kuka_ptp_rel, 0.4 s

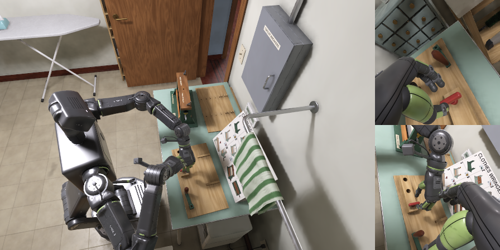R joints 94 81 -55 130 -76 83 -162, 341 -259 291, 1 0 -100, 82 57 1, 96, tips 15 -12 123, 21 106 124, 4 106 125, -13 107 122, -28 104 102. L joints 86 -2 -89 67 107 -58 -36, 444 -183 104, 0 0 -100, 17 99 0, 27, tips 15 -26 125, 24 -68 126, 6 -68 125, -10 -41 66, -21 -39 60. Torso joints 446. Base. Camera 216 -642 1212, 27 52 -81, 91 -42 3

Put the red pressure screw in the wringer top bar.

R: PTP_REL {A1 -0.13, A2 0.15, A3 -0.06, A4 0.07, A5 -0.04, A6 -0.18, A7 -0.11}
L: PTP_REL {A1 -0.59, A2 -0.17, A3 -0.64, A4 -0.62, A5 0.59, A6 0.64, A7 -1.36}
L: GRIP(26.9)
